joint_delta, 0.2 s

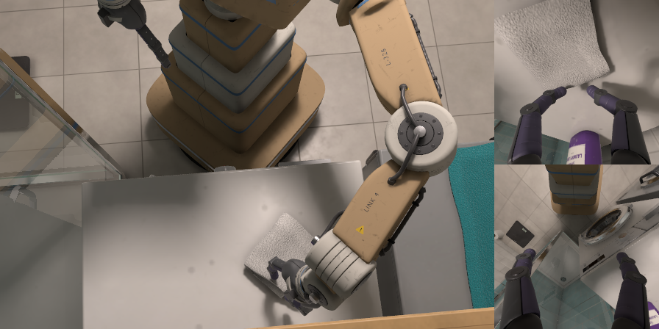R joints 122 -14 -92 90 -80 30 106, 283 26 1068, 0 0 -100, 0 100 0, 126, tips 0 -74 146, 0 74 147. L joints 101 61 -119 66 -61 22 -5, 443 516 911, 19 -18 -97, 27 96 -13, 31, tips 0 24 146, 0 -24 147. Torso joints 524. Camera 495 472 1935, -18 -15 -97, -65 76 0

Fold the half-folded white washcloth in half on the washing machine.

R500500500500500500500500 L491464487461495524471501i500500500
